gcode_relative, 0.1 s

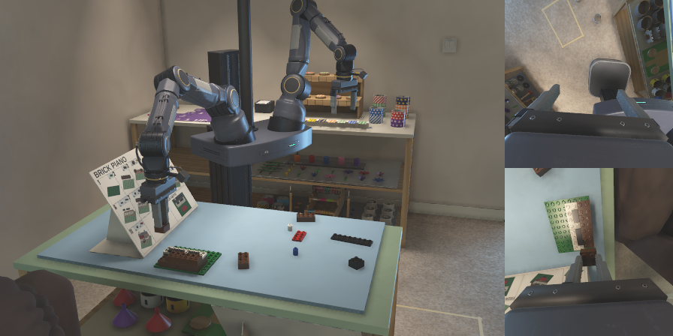R 409 -687 158, 0 0 -100, 46 -89 -1, 25. L 272 263 317, 0 0 -100, 0 -100 0, 110. Base. Camera 1549 -1301 719, -73 61 -31, 65 76 -3

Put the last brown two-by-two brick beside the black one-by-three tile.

T1 G91 G1 X-0.4 Y0.3 Z-16.7 A-0.5 B-0.1 C0.7 S13.6
